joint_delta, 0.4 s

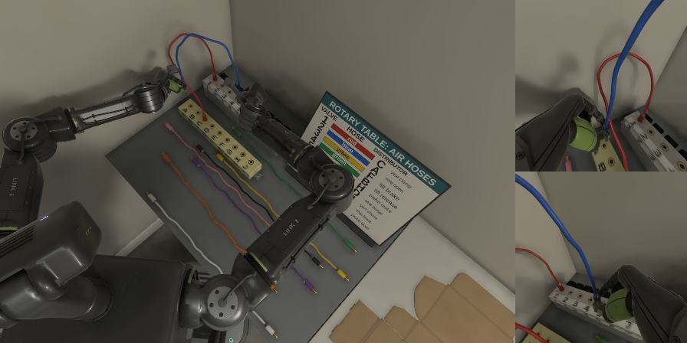R joints 97 44 -107 91 44 -44 125, 666 -183 181, 41 53 -74, 80 -60 1, 1, tips 15 37 124, 16 60 126, 7 45 63, -10 43 56, -22 42 51. L joints 92 14 -104 69 47 -55 128, 702 18 159, 39 -47 -79, -77 -63 0, 1, tips 15 -35 124, 19 -58 126, 7 -45 63, -10 -43 56, -22 -41 51. Torso joints 456. Base. Camera 12 -278 1034, 42 2 -91, 8 -100 1

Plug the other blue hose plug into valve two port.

R459345505287536527487499t503529487i506471486m500500500r500501499l500500500 L509515487562451371675499t503480492i500521491m500500501r500501500l501501501 B500500500
